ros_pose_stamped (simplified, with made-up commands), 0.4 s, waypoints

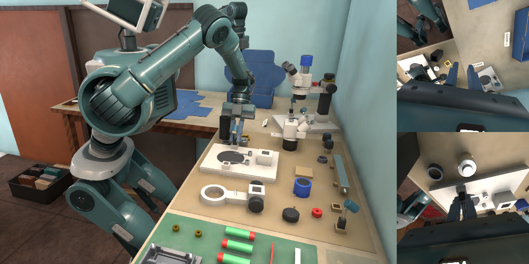R 362 12 58, -10 -43 -90, 98 -22 0, 13. L 357 260 252, 0 0 -100, 66 75 0, 22. Base. Camera 325 -852 472, -9 91 -41, 100 10 -1
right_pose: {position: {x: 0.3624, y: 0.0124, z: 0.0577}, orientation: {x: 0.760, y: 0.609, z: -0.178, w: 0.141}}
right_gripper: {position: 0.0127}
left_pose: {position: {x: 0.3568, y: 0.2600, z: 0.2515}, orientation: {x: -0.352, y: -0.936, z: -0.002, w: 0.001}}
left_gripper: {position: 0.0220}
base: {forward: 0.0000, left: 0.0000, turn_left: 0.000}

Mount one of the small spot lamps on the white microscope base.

right_pose: {position: {x: 0.3624, y: 0.0124, z: 0.0530}, orientation: {x: 0.760, y: 0.608, z: -0.178, w: 0.141}}
right_gripper: {position: 0.0005}
base: {forward: -0.0001, left: 0.0001, turn_left: 0.000}
